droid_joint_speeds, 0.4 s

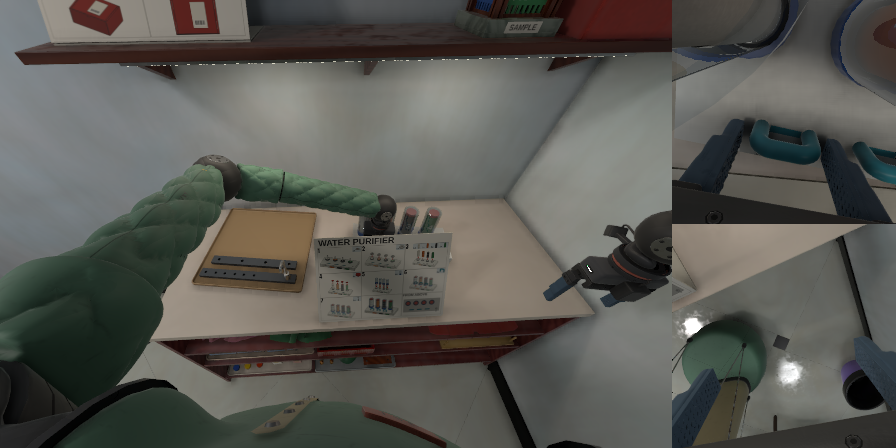R joints 103 99 -113 138 -99 85 -141, 438 -500 316, 0 0 -100, 0 -100 0, 110. L joints 75 17 -106 88 75 -70 79, 730 -81 58, -1 1 -100, 5 -100 -1, 64. Torso joints 857. Base. Head 7 47. Camera 141 3 815, 67 8 -74, 12 -99 0

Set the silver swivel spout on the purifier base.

[0.00, 0.00, 0.00, 0.00, 0.00, 0.00, 0.00, 0.00, 0.14, 0.04, 0.08, 0.12, 0.11, -0.14, 0.19, 0.42, -0.001, 0.000, 0.000, 0.000, 0.00, 0.00]
